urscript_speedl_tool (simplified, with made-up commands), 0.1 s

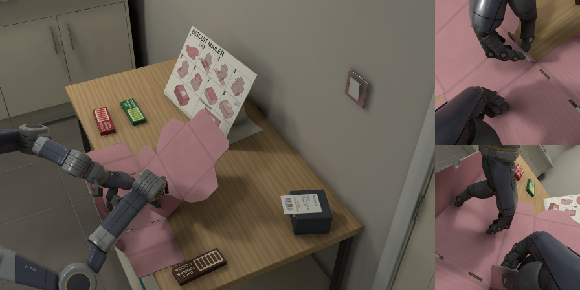R -188 1203 1120, 21 98 7, -31 0 95, 4, tips 11 46 122, 21 58 123, 4 72 125, -12 73 122, -28 75 109. L -298 1256 1179, 2 100 0, -91 2 -42, 78, tips 14 1 124, 21 -91 126, 4 -92 125, -12 -94 122, -27 -94 107. Base. Camera 2092, 0 65 76, 100 0 0

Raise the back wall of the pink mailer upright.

right: speedl(in_tool([0.060, 0.003, 0.023, 0.02, -0.01, 0.26]), a=5)
right: rq_move(255)
right: set_thumb([0.000, 0.000, 0.000])
right: set_index([0.000, 0.000, 0.000])
right: set_middle([0.000, 0.000, 0.000])
right: set_ring([0.000, 0.000, 0.000])
right: set_little([0.000, 0.000, 0.000])
left: speedl(in_tool([0.000, 0.000, 0.000, 0.00, 0.00, 0.00]), a=5)
left: rq_move(46)
left: set_thumb([0.000, 0.000, 0.000])
left: set_index([0.000, 0.000, 0.000])
left: set_middle([0.000, 0.000, 0.000])
left: set_ring([0.000, 0.000, 0.000])
left: set_little([0.000, 0.000, 0.000])
set_base([0.000, 0.000, 0.00])
